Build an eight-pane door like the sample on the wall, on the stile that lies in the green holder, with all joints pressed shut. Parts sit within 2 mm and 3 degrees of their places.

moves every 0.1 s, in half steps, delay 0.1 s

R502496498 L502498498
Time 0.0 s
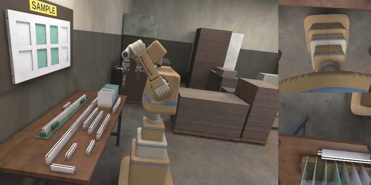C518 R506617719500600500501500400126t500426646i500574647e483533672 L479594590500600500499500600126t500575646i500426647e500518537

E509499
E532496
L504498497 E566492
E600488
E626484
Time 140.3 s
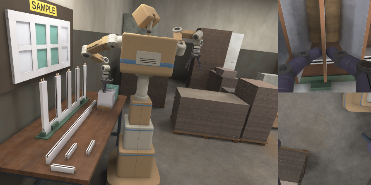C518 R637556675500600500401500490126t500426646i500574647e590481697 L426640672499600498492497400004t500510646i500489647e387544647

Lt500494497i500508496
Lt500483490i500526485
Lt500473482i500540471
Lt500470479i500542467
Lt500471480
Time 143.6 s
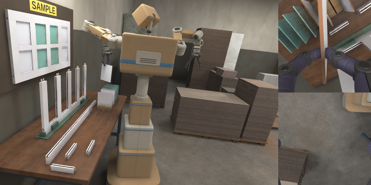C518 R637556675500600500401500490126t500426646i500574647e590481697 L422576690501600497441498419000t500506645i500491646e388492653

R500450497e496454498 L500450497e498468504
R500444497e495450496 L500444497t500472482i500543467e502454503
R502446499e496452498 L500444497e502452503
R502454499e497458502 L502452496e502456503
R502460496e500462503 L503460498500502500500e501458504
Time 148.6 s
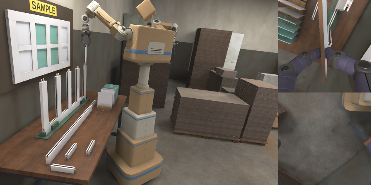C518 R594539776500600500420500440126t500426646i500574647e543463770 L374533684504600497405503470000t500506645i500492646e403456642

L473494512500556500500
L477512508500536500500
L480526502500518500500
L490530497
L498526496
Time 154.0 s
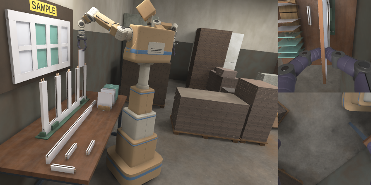C518 R594539776500600500420500440126t500426646i500574647e543463770 L365546687505600496400506508000t500506645i500492645e399466651

hold
hold
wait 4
L504510498
L506528497502500500500
L506556497504500502500
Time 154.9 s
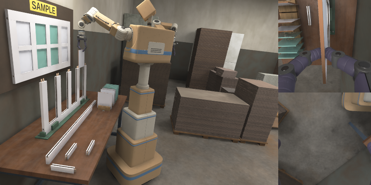C518 R594539776500600500420500440126t500426646i500574647e543463770 L365548688505600496400506508000t500506645i500492645e399467651

L504580498504500502500
L504596496504500502500
L504602496e475578494
L504600498e480582500
L502602498502498500500e489578511
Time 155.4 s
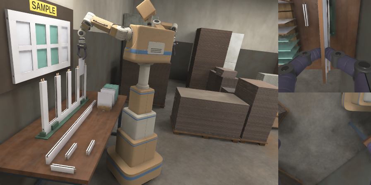C518 R594539776500600500420500440126t500426646i500574647e543463770 L365569688505600498400505508000t500506645i500492645e393480647

L502602500e495576516
L504604498e498580520
L504600498
L502602498
L502604498
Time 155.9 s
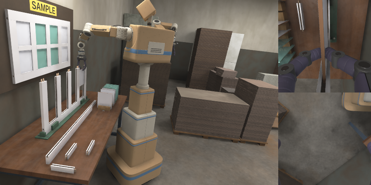C518 R594539776500600500420500440126t500426646i500574647e543463770 L365596687505600498400505507000t500506645i500492645e392499650

L502600500
L504594500
L504584498
L502560500
L502538500
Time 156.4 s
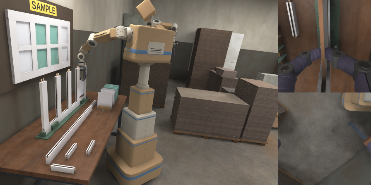C518 R594539776500600500420500440126t500426646i500574647e543463770 L365623687506600498400506507000t500506645i500492645e400520660

L502524500
L504516498
L504510500
L504506498
L504502498
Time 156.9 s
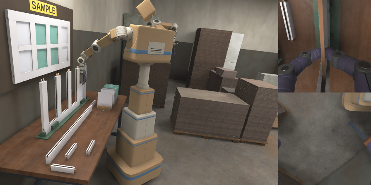C518 R594539776500600500420500440126t500426646i500574647e543463770 L365630687505600499400505507000t500506645i500492645e407531664

hold
hold
hold
L504496496
hold
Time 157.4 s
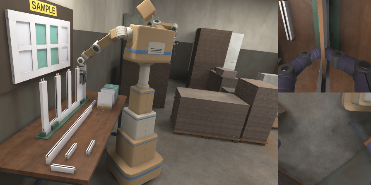C518 R594539776500600500420500440126t500426646i500574647e543463770 L365631688505600499400505508000t500506645i500492645e408532665

hold
hold
L504494496
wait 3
L506496495t500481489i500534477
Lt500494497i500511495
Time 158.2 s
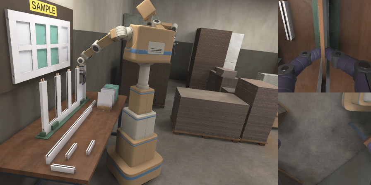C518 R594539776500600500420500440126t500426646i500574647e543463770 L365630688505600499400505508000t500506645i500492645e408531664

Lt500501500i500499500
Lt500503500i500497500
Lt500506500i500495500
Lt500508500i500494500
Lt500507501
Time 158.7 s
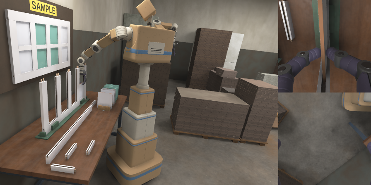C518 R594539776500600500420500440126t500426646i500574647e543463770 L365631687505600499400505508007t500511645i500487646e408531664

Lt500504501i500498501
L504492498
L504484498
L504470496
L505446493
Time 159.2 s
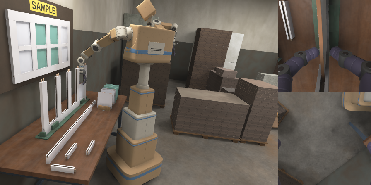C518 R594539776500600500420500440126t500426646i500574647e543463770 L365629688505600499400505508016t500517646i500484647e407530664

L506420495
L508404497
L508400495
L508402495
L506402495
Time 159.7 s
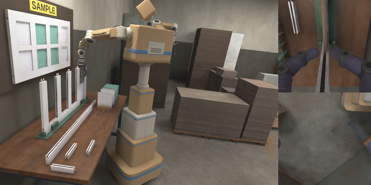C518 R594539776500600500420500440126t500426646i500574647e543463770 L365608688504600500400504508016t500517646i500484647e394512654

L506404495
L504404496
L504404498
L506410497t500506500i500493500e500438498
L510428497e502444500
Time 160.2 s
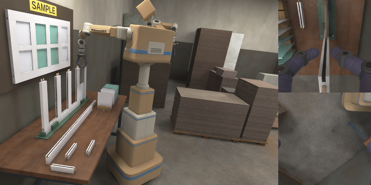C518 R594539776500600500420500440126t500426646i500574647e543463770 L365584688504600500400504508016t500517646i500484647e391497646

L514450497e504460504
L520490498500500500500
L528528496
L536564497500500502500
L544590496
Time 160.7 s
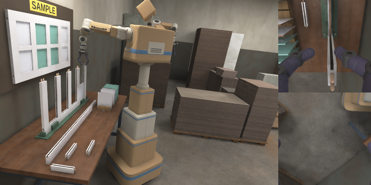C518 R594539776500600500420500440126t500426646i500574647e543463770 L369581687504600499400504508029t500523646i500478647e390490644

L550606496500500502500
L556614495
L558616497502500504500
L556614495
L548600496502500504500
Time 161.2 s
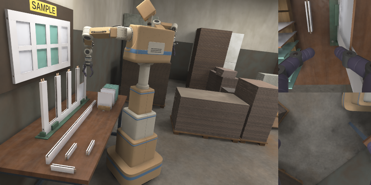C518 R594539776500600500420500440126t500426646i500574647e543463770 L382610687502600499400502508029t500523646i500477647e391505645

L540586496
L530558497
L520534496
L510514497
hold
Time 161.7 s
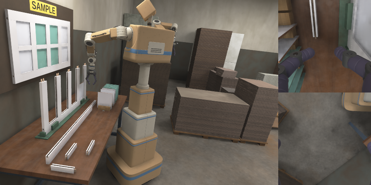C518 R594539776500600500420500440126t500426646i500574647e543463770 L390627686501600499400501508029t500523646i500477647e394518648

hold
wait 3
L500496498
hold
L500498498
hold
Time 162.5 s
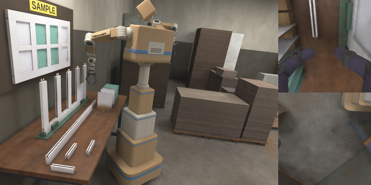C518 R594539776500600500420500440126t500426646i500574647e543463770 L389627686501600500400501508029t500523646i500477647e394518648

hold
R502500498
R502510498e496512498 L502508498e502520498
R502526498e496530498 L502524498e503548490
R502540498e496546500 L502542498e505568488
R502548498e496552502 L500550498e507574491
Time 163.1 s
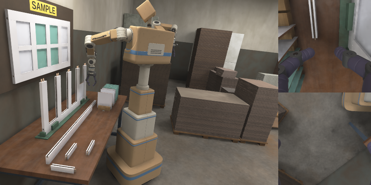C518 R594543776500600500420500440126t500426646i500574647e543466770 L389631686501600500400501508029t500523646i500477647e394523647

R502554498e496554504 L502552500e509574493
R502548498e496550502 L502546500e507568493
R504538498e496542498 L502538498e505560492
R502522498e497528492 L502522498e501546490
Le503530494
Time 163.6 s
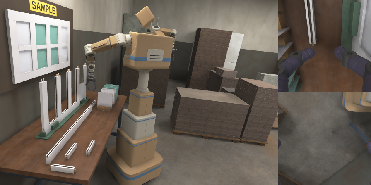C518 R594555776500600500420500440126t500426646i500574647e543479771 L389644686501600500400501508029t500523646i500477647e396540644

hold
hold
L502498500
hold
L504502500
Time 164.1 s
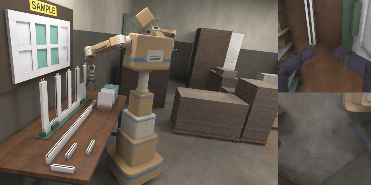C518 R594556776500600500420500440126t500426646i500574647e543480770 L389644686501600500400501508029t500523646i500477647e396544642

L508512499
L514528499500502502500
L520546498
L524552500
L518542500
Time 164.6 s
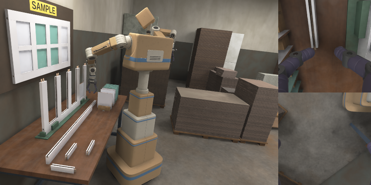C518 R594556776500600500420500440126t500426646i500574647e543480770 L392652687500600500400500508029t500523646i500477647e398547644

L512524499
L508510497
hold
hold
hold
L506508497
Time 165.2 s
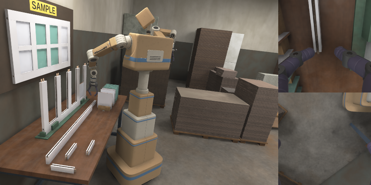C518 R594556776500600500420500440126t500426646i500574647e543480770 L394657687500600500400500509029t500523646i500477647e401551646

L514524497
L522548496500498502500
L524566498
L518570496
L508564497
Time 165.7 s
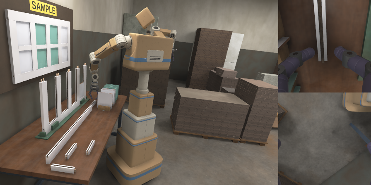C518 R594556776500600500420500440126t500426646i500574647e543480770 L398668686500600500400500508029t500523646i500477647e406557649

L502546498
L502528498
L502512498
hold
L502498498502500500500
